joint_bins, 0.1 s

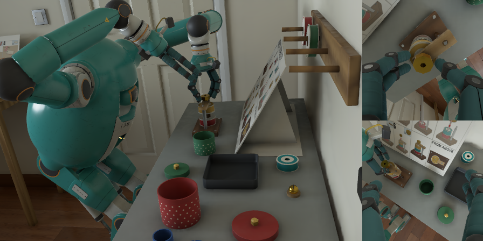R joints 32 112 39 130 115 -65 116, 432 -196 1033, 51 43 -74, 61 -79 -4, 126, tips 0 -75 146, 12 74 147, -12 74 147. L joints 129 46 -71 107 -76 94 -39, 437 1 883, 0 -1 -100, -64 -77 1, 38, tips 0 28 146, 12 -27 147, -12 -27 146. Torso joints 312. Base. Camera 735 -1157 1287, -30 88 -38, 95 27 -12

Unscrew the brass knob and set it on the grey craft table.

127 128 127 129 127 129 128 255 128 128 128 128 128 128 128 128 128 125 128 129 129 126 128 89 76 128 128 128 128 128 128 128 128 128 130 128 128 128
